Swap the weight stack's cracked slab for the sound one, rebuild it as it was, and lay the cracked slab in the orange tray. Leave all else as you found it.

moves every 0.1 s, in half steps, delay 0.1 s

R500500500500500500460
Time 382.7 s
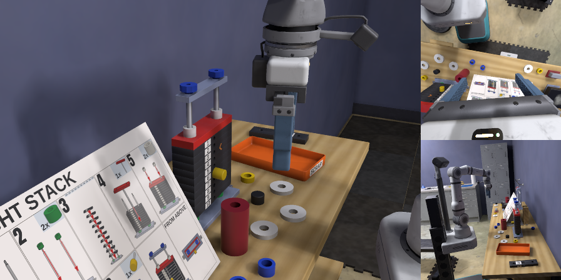C523 R523564392500600500480500402110e607493430

R499504512501502502460
R496512531500502504460
R493522560502506508460
R489532584503508514460
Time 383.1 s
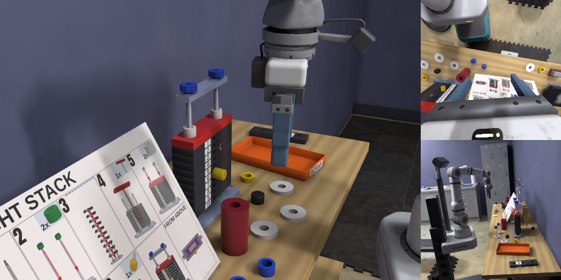C523 R522566398497600500478499402081e609493431

R488538600504510516500
R488540607506510517500
R486542608506510517500
R486542608506510517500
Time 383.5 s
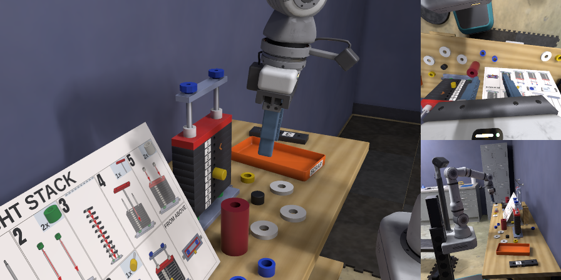C523 R519574418486599503471499404050e616493432

R488542607506512517500
R486542608508512516500
R486542608508510516500
R486542608508510516500
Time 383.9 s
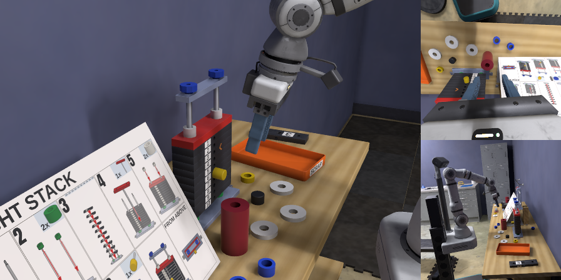C523 R517583439476597509464500407050e618493431

R486544608508510516500
R485546607507510514500
R480552602507510514500
R479558594506510512500
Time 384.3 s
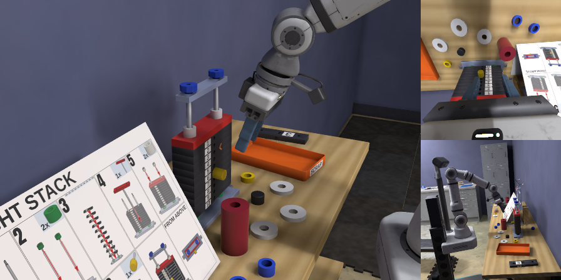C523 R513592461467593515458499409050e612493431

R477558570505508511500
R480552544
R487534518
R495516507
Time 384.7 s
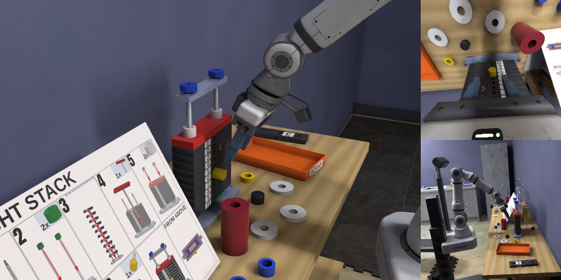C523 R510602471463591518455499411050e603493434

hold
hold
hold
R492514502
R487530505
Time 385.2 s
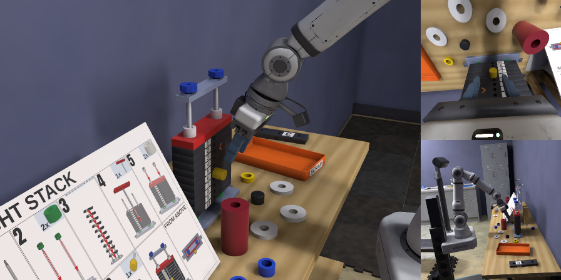C523 R509603471463591518455500411050e600493435

R480546506500502500500
R481550507
R483542506
R488532506
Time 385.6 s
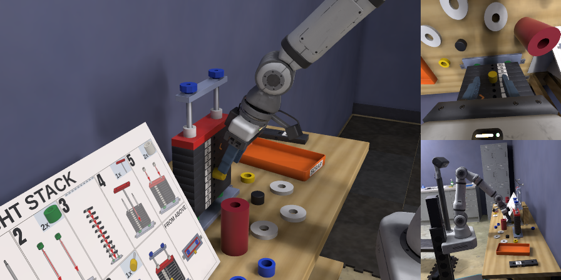C523 R506612472464591519454500411050e590495438

R493516504
hold
hold
hold
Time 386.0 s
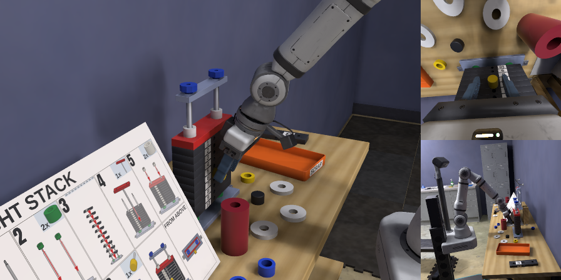C523 R505615473464591519454500411050e588495439

R500500500500500500460
R500500500500500500460
R500500500500500500460
R500500500500500500460
hold
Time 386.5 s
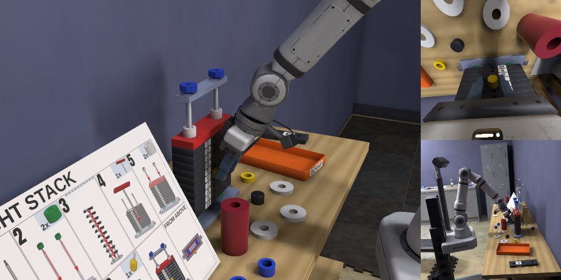C523 R504615473463591519454500411028e588495439

hold
hold
hold
R512500501
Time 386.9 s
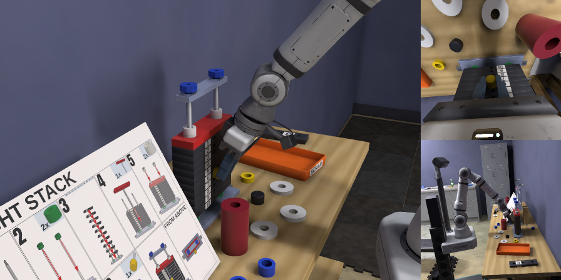C523 R504615472463591518455499411022e588495439

R524500494
R542500485
R553500477
R559500474
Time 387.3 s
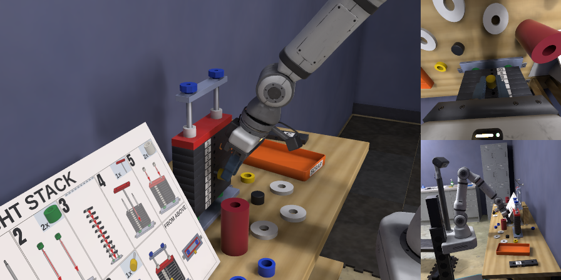C523 R509615470463591518455499411022e593494437

R560498472
R556498474499504498500
R548500480499510498500
R533502490499518498500
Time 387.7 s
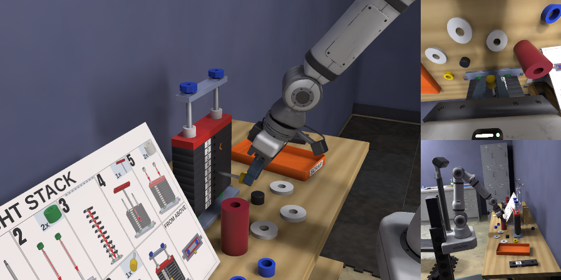C523 R519615465464591519453500411022e601493434

R516506505499528498500
R503508514499534498500
R497510520500536500500
R498512521500536500500
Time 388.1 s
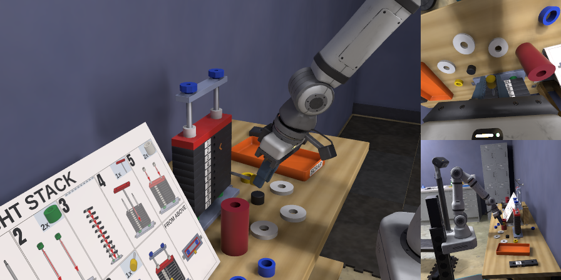C523 R524616466469592525437500423022e601493434

R498514521501538502500
R499516521501538502500
R501518520501538502500
R503526519500536500500
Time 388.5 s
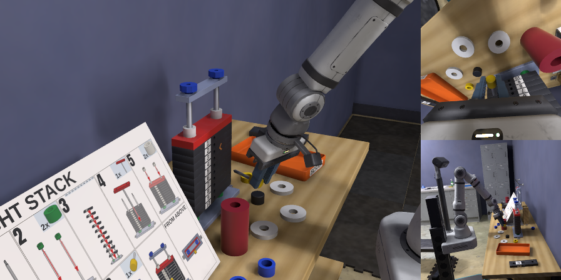C523 R523619470476591533419500441022e594494436

R504538516500534500500
R505556513502528499500
R504572507502518499500
R501574502500508500500
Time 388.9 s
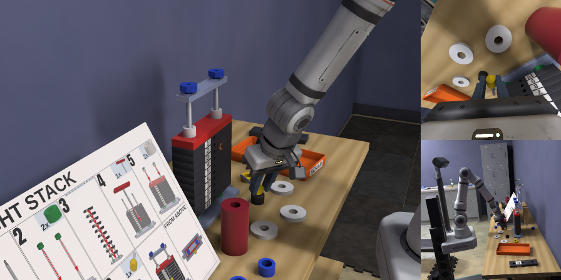C523 R524626473483591537409500458022e585496438

R502556499
R502532499
hold
hold
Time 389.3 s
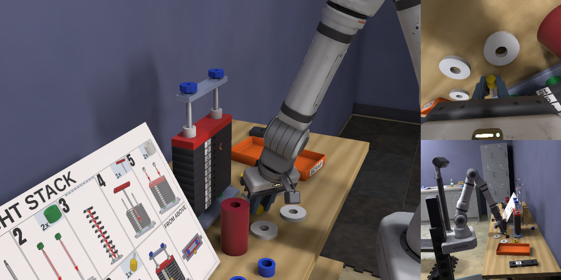C523 R524637474484591538408500462022e573500441

hold
R500500500500500500500
hold
hold
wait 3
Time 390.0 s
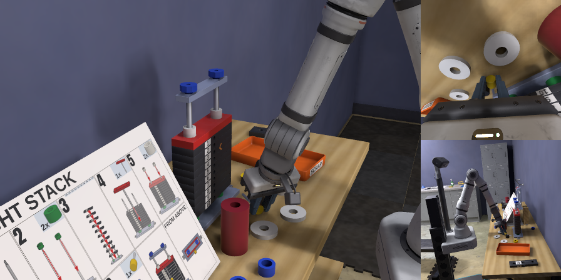C523 R524637474484591539408500462022e573500441

hold
hold
R500500500500500500528
hold
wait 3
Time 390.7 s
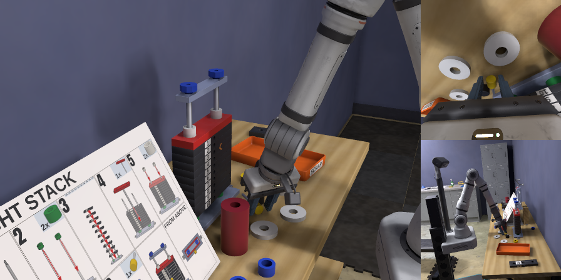C523 R524637474484591539408500462042e573500441

hold
R501496497
R504480491498500501500
R507456483
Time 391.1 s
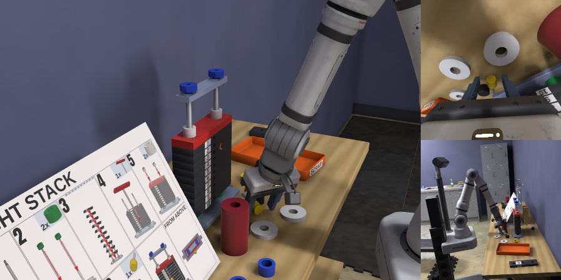C523 R524636473484591538408500462050e574499440

R509424478
R508400476496502497500
R501386488493506495500
R492384502488508495500
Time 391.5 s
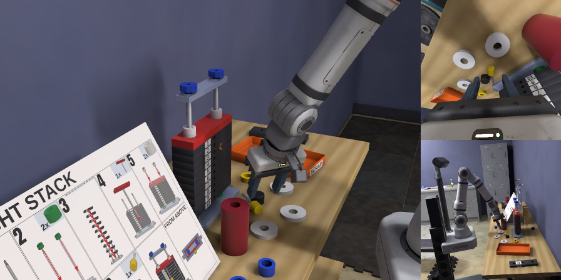C523 R526618469486592536407500463050e594494435

R485386514486508494500
R483386520486508494500
R481386521484508495500
R479386524484508495500
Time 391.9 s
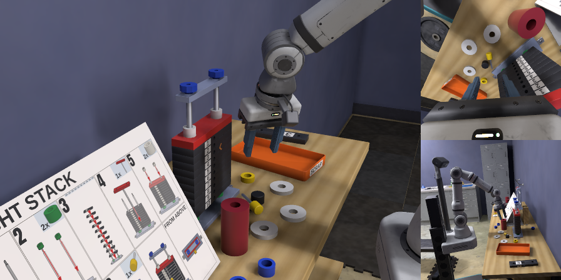C523 R523595472491596527405500468050e605493432

R478386527484510495500
R476388528486510494500
R473390530484510495500
R467394533484510495500
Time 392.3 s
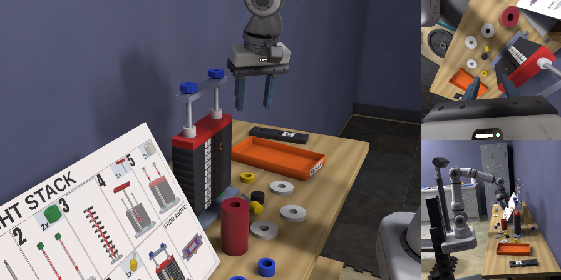C523 R518572477495599516403499474050e605493433

R455402543484510495500
R445416551484512495500
R441442555484512495500
R446474552487510496500
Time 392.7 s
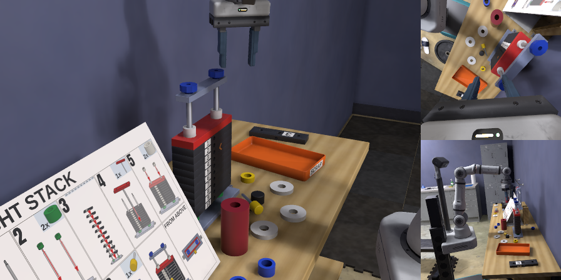C523 R508554486499600504402500481050e592495440

R463518537492506497500
R480552519496504500500
R495560507
R499546503
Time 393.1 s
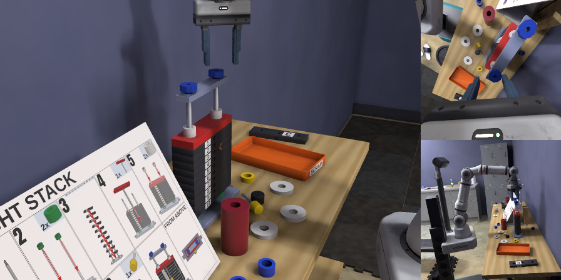C523 R503561491500600500401500484050e584497445

R500526500
hold
hold
R495522494500500496460
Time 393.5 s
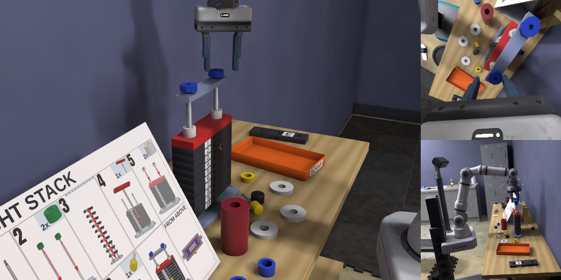C523 R503561491497600500401497484050e585496445

R492522488501500493460
R492522488499500494460
R495522489499494494460
R503522489499472494463
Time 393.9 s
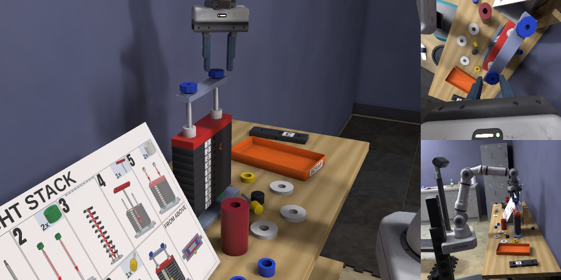C523 R501561490496600501401497484030e584497445

R509524491498444492500
R502524495499414494500
R494524496499392494500
R492524497500380496500
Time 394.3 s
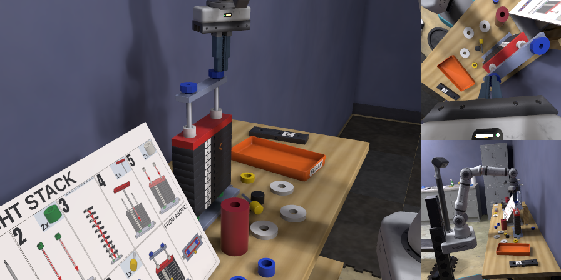C523 R503561489499600500422499437000e584497445

R496524500500376496500
R496524502501376497500
R497524499501376497500
R495524496499378498500
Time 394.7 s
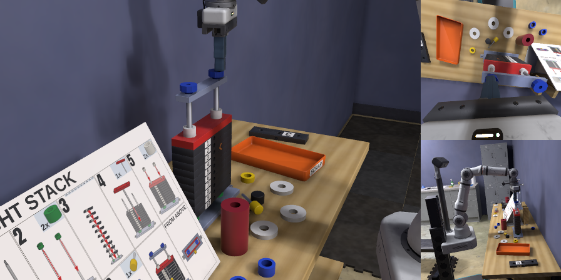C523 R503561490499600501484500401000e584497445

R495524496499378498500
R498524496499376498500
R498524496501376497500
R498524496501376497500
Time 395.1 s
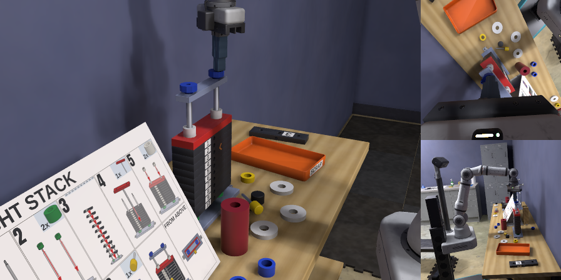C523 R502561490499600501563501422000e584497445

R497524495499378498500
R498524492498378496500
R500524491498376496500
R503524492500376496500
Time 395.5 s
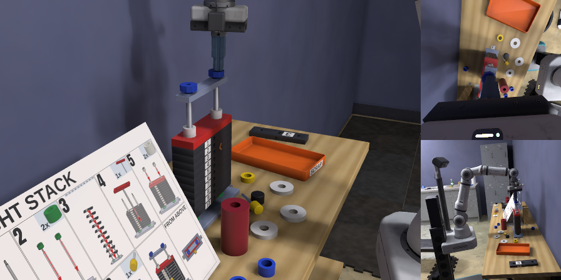C523 R502561490499600501600501504000e584497445

R503524492501380497500
R504524494498396496500
R504524494498420496500
R504524495498452496500
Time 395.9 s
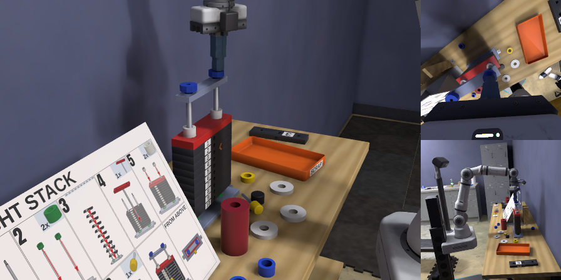C523 R502561490499600501574500568000e584497445

hold
hold
hold
R500500500500500500500
hold
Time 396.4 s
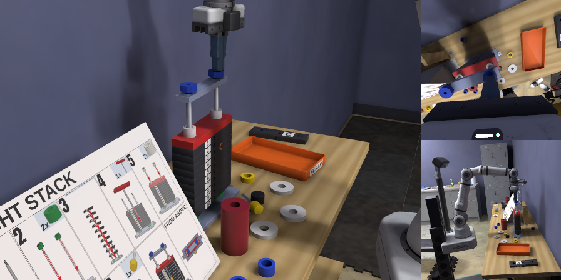C523 R502561490498600501567500574000e584497445

hold
hold
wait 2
R501512497499502498540
R504522494498502496540
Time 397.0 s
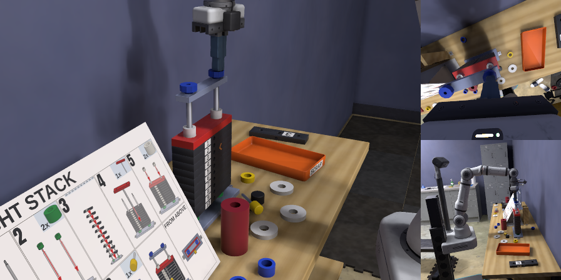C523 R502561490498600501567500574000e584497445

R504524494498504496540
R504524494498512496540
R498524487497548499534
R494524485497586499500
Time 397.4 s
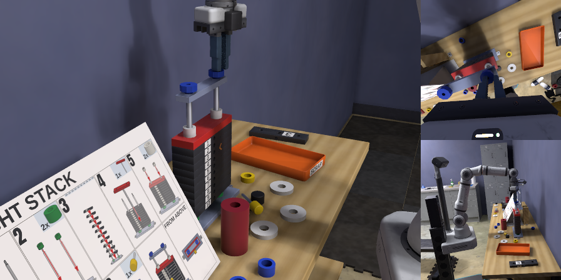C523 R503561491499600501573500569021e584497445

R494524488497610499500
R495524491496618497500
R494522492497620499500
R493522495499622498500
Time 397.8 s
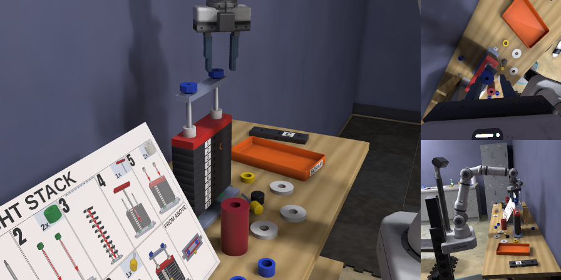C523 R503561490498600501599501512041e584497445

R495522498498622496500
R495522503498622496500
R498522505496622497500
R500522509498622496500
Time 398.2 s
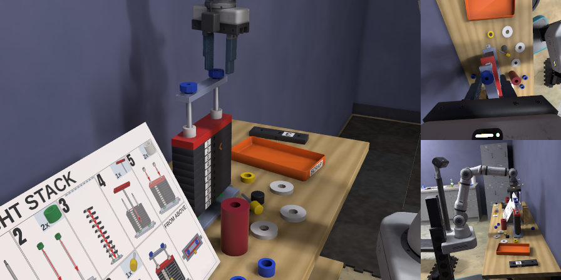C523 R502561488498600501569502427041e585497445

R504522512498624496500
R507522510495624496500
R512522505496624497500
R511522503495624496500
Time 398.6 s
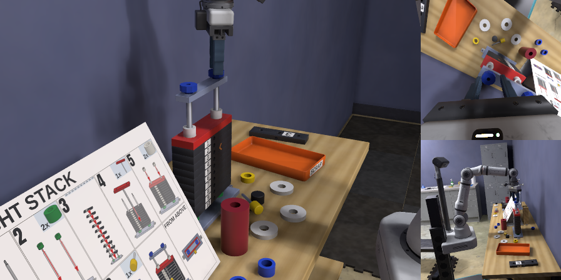C523 R501561489498600502503502400042e584497445

R510520502496626497500
R500500500498624501500
R501498497498622501500
R502500499498620501500
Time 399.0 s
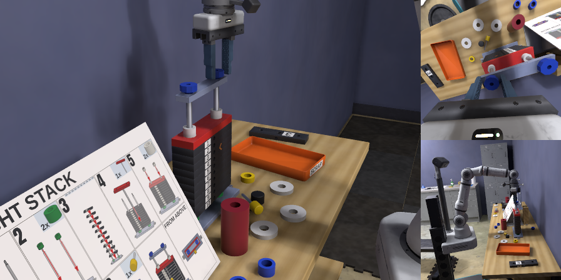C523 R502564489500600501420500439042e584497445

R500500500500622500500
R500500500500622500500
R501500502500622500500
R503500505500620500500
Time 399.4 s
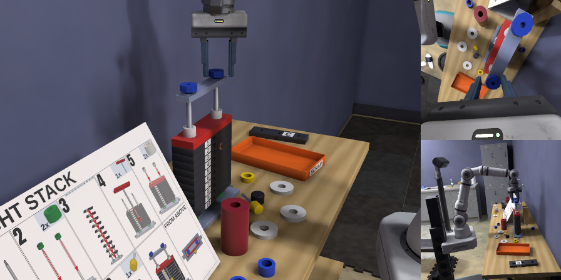C523 R502564489500600500400500508043e584497445

R506500504500622500500
R505500502500622500500
R504500500500622500500
R506498499500620500500
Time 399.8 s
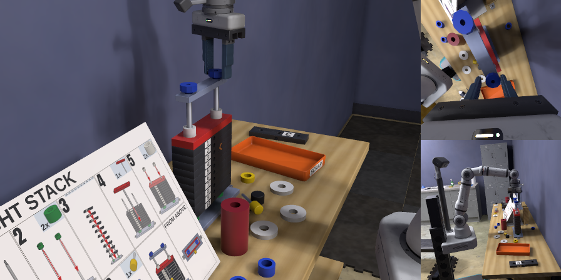C523 R501564489500600500447500585043e583497445

R504498500500618500500
R502500499500608500500
R500500500502570499500
R500500500502530499500
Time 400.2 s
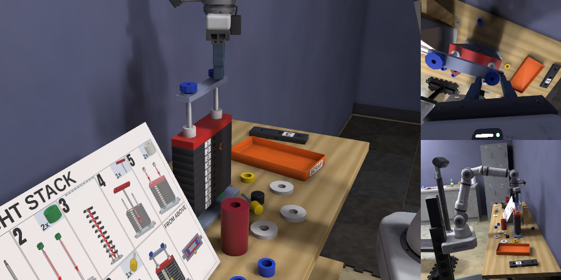C523 R502564489500600500521500598042e584497445

hold
hold
hold
R500500500500498500460
R500500500500498500460
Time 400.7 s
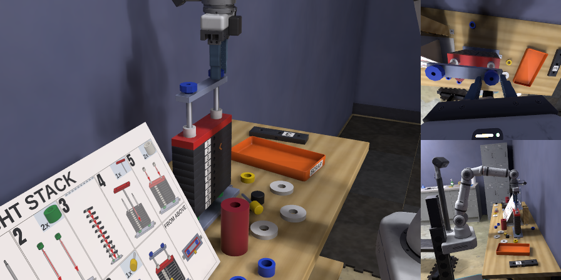C523 R502564489500600500527500596042e583497445

R500500500500494500460
R499500498498486501465
R500500496500450500500
R500500496500410500500
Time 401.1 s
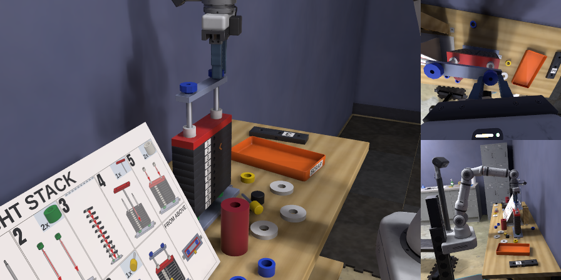C523 R502564490500600501514499599031e584497445

R499500494500384500500
R498500492499378498500
R499500489499376498500
R500500487499376498500
